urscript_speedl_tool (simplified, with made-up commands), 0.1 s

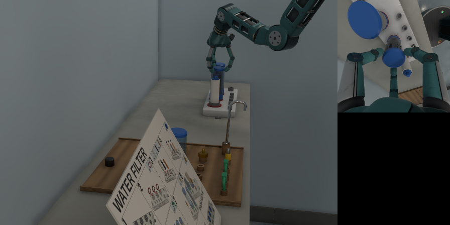R 211 385 1785, 0 100 0, 29 0 -96, 55, tips 0 -36 152, 31 18 153, -31 18 153. Base. Camera 554, 0 31 95, 100 -1 0

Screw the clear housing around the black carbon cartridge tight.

speedl(in_tool([-0.003, -0.001, -0.005, -0.03, 0.02, 0.67]), a=5)
rq_move(189)
set_thumb([0.000, -0.011, 0.006])
set_index([-0.008, -0.004, -0.012])
set_middle([0.008, -0.005, -0.012])
set_base([0.000, 0.000, 0.00])
